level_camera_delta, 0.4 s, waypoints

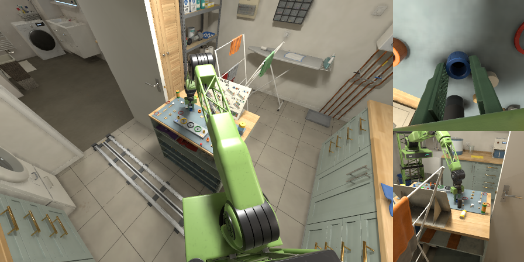R -55 895 1028, 0 100 0, -98 0 -21, 31. Base. Head -8 50. Camera 1759, 0 77 64, 100 0 0

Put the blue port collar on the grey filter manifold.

R467445458500496500469 B500500500 E501500
